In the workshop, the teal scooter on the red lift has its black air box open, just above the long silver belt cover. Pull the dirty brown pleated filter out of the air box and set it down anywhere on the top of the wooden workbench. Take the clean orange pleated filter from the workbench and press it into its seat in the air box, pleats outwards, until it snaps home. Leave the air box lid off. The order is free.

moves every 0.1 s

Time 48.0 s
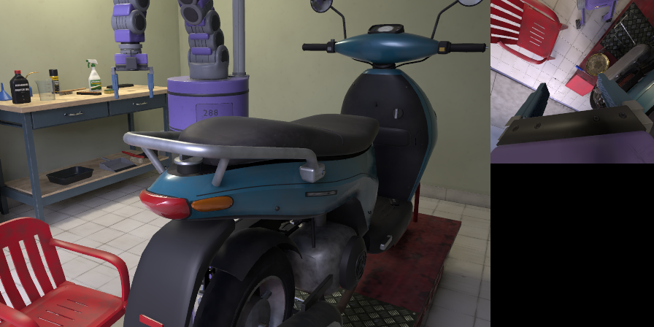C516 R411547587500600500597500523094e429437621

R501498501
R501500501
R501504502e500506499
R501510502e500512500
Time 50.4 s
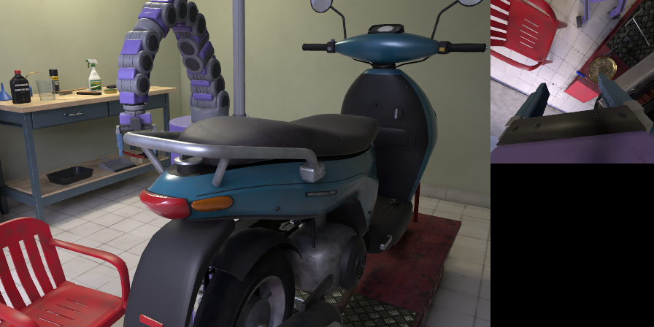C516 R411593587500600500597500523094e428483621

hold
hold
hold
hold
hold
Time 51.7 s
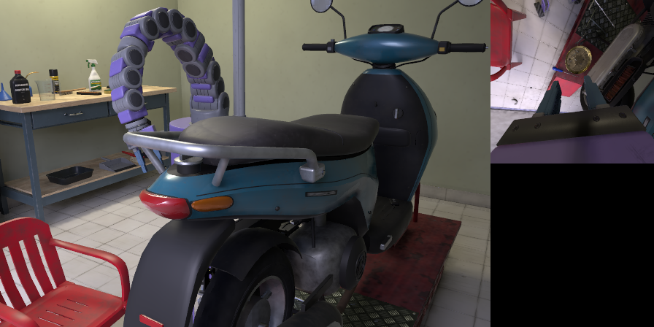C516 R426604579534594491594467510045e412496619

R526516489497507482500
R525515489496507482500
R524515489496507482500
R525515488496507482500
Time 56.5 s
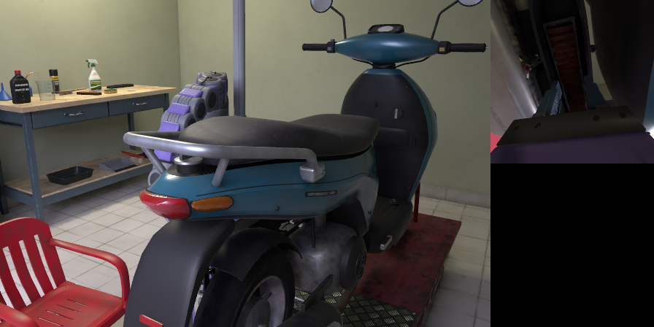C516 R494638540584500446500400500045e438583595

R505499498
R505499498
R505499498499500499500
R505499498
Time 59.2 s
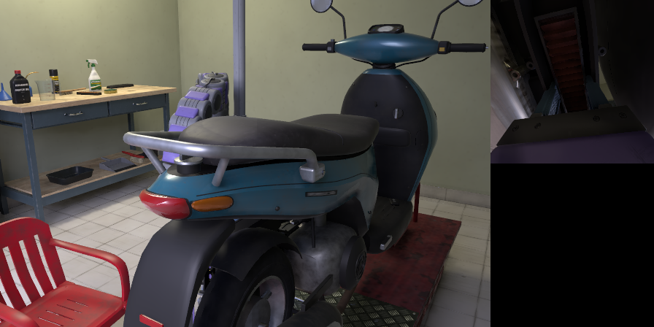C516 R501639535584499445499400500049e445585593

R492499506500500500490
R484499511
R478499515
R472498518
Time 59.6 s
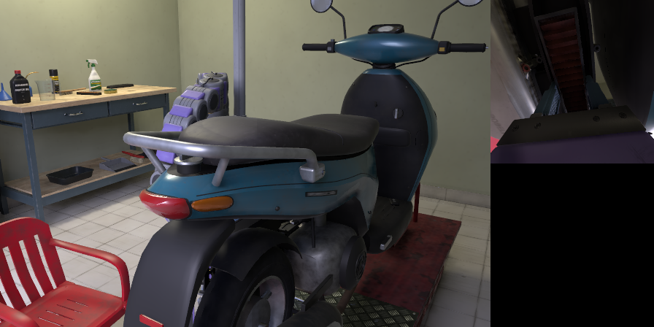C516 R493639540583499445499400500049e439585595

R464498523
R460496526500499502500
R461491524501497506500
R467486519502495511500
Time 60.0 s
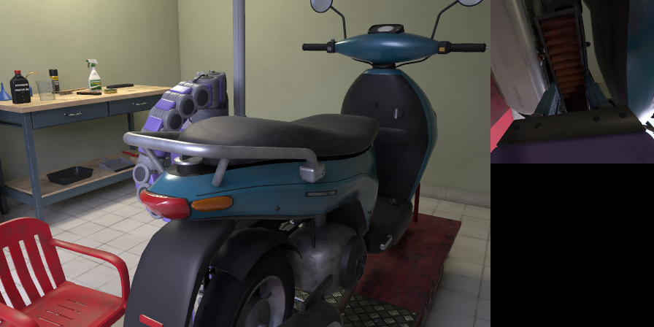C516 R476638551584506447506400498049e424580602

R477482510503494514500
R486481504503493516500
R490480501503492518500
R490480501504493518500
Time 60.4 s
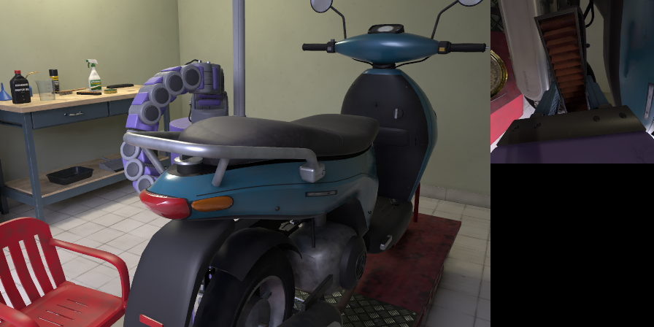C516 R470631552585529456530405495049e415561605

R489480502504494518500
R488480502504494518500
R488480502504493517500
R489480502504493517500
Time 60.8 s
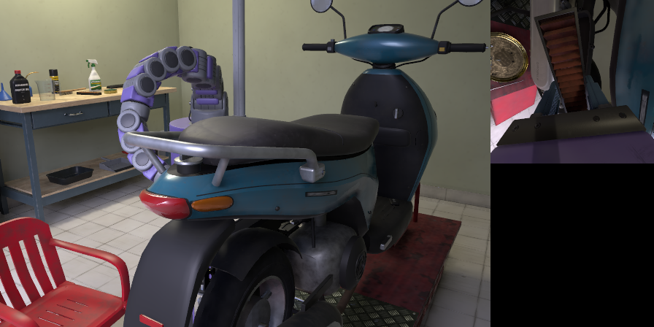C516 R464623553577553466555416493049e412540605

R488481502504494517500
R487480502503494517500
R486480501503494518500
R487480501504494517500
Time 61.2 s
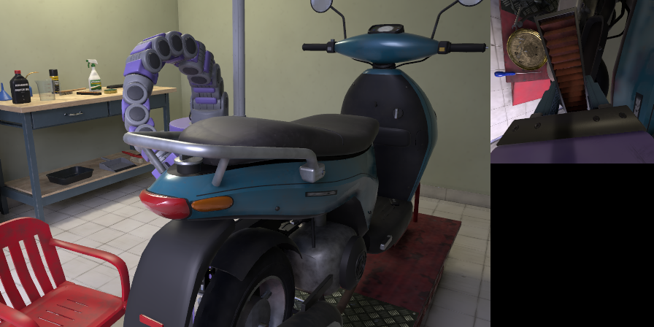C516 R458614553563574476575434495049e417521603

R487480502504494517500
R487481502504493517500
R487479501504493517500
R487479501504494518500
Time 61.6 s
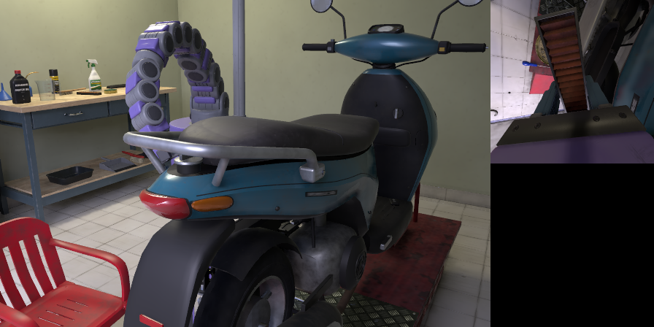C516 R452606553544589486590456500049e428506601

R487480503504494517500
R487480503504494517500
R486479502504494517500
R486478501504494517500
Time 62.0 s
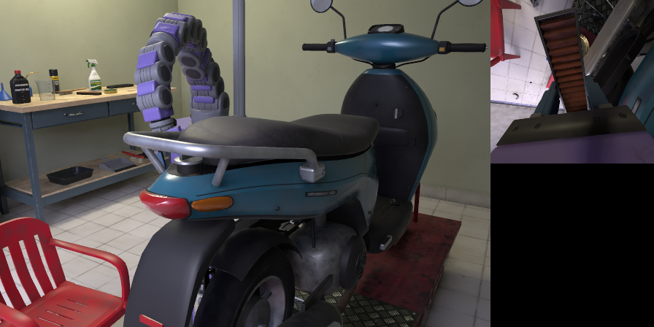C516 R445597554520598495598480506049e441497601

R487479501504494516500
R489482501503495514500
R491486501502497510500
R494491502502498507500
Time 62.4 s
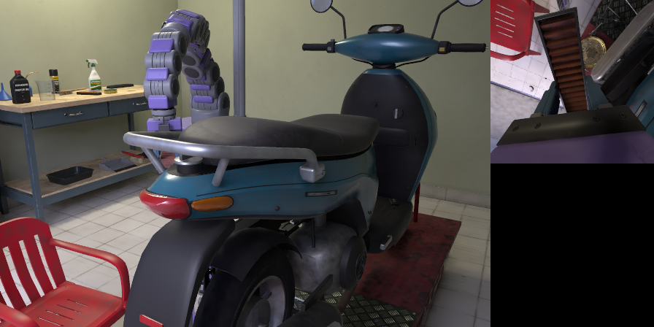C516 R441591554502600500599498512049e450493602

R497495501501499504500
hold
hold
hold
B498499500
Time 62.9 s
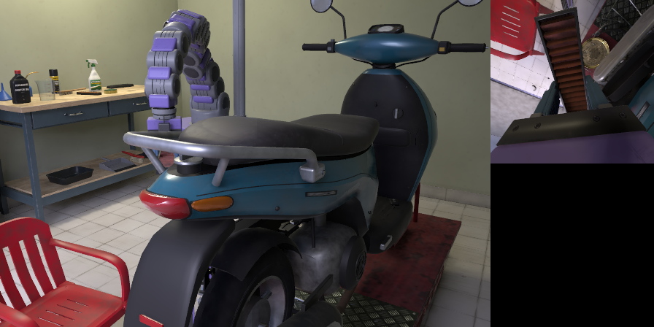C516 R440590554500600500599500513049e451493602

R501498502 B491498500
B482496499
B474494499
B466491499
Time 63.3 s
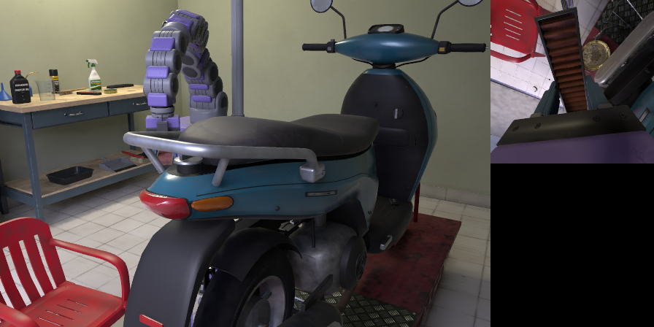C516 R437590560500600500599500513049e448493609

B458489499
B451488498
B446487498
B441486498
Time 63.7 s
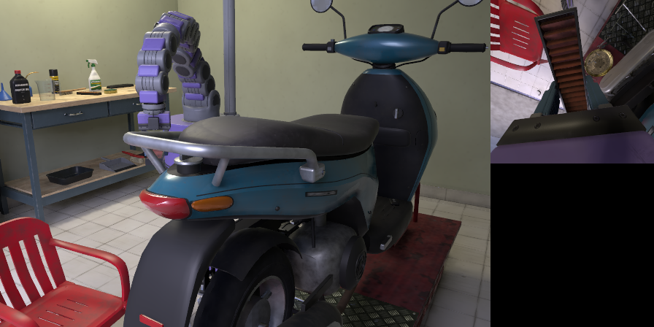C516 R427590579500600500599500512049e437493627

B437485497
B434484497
B433484498
B432484498
